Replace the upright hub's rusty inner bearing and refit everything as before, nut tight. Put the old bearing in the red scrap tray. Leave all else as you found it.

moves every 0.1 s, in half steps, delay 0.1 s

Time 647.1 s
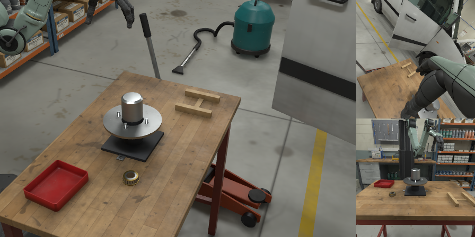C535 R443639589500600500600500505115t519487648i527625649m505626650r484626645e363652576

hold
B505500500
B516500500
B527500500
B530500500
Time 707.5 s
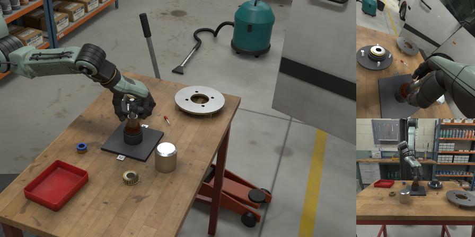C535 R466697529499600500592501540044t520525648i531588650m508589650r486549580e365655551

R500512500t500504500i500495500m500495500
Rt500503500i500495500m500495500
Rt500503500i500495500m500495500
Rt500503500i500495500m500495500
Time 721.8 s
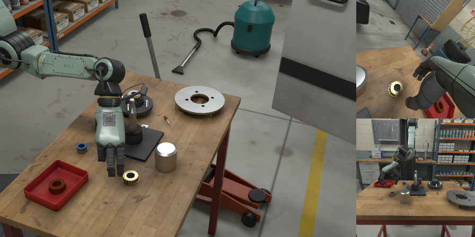C535 R464705483499600500506500400066t519514649i530599650m508598649r486548579e381646547

R521536506
R504512501
hold
hold
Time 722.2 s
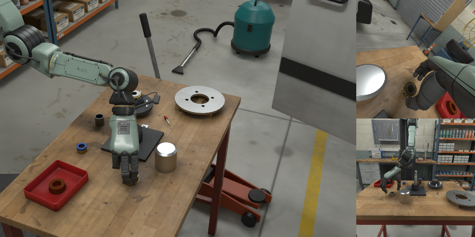C535 R468711484500600500506500400066t519514649i530599650m508598649r486548579e383644547

R500516500t500503500i500498500m500499500
R500532500t500506500i500495500m500495500
R500532500
R500522500t500505500i500495500m500495500
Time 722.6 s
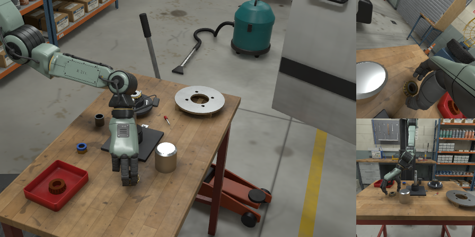C535 R468716484500600500506500400060t519517649i530596650m508595650r486548579e384644547

R500512500t500504500i500496500m500495500
Ri500496500
Rt500503500i500496500m500496500
Rt500504500i500496500m500496500
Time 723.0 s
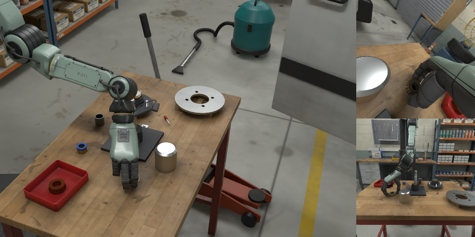C535 R468718484500600500506500400050t519521649i530591650m508590649r486548579e384643547

Rt500504500i500496500m500496500
Rt500504500i500496500m500496500
Rt500499500i500496500m500501500
Rt500504499i500499500m500498499
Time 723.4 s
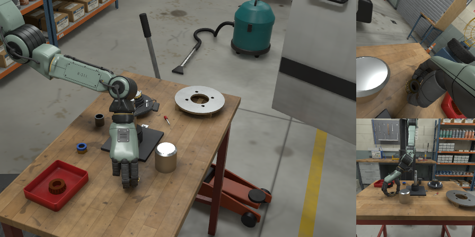C535 R468718484500600500506500400044t519523649i530586650m508587650r486548579e384643547

Rt501516497i500495499m500493498r500501498
Rt502527494i499490498m500488497r500500496
Rt503528493i499488497m500487496
Rt502528493i499487497m500486496r500500497
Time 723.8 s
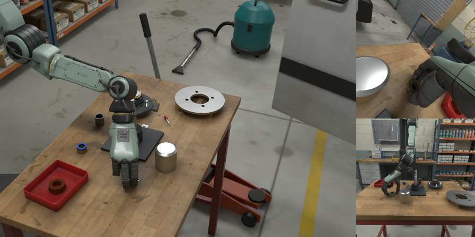C535 R468718484500600500506500400041t520526648i531586650m508586649r486549577e384643547

R500500500500502500500i498486497m499485496r500500497
Rr500500497
Ri498487497r500501497
Rr500501497
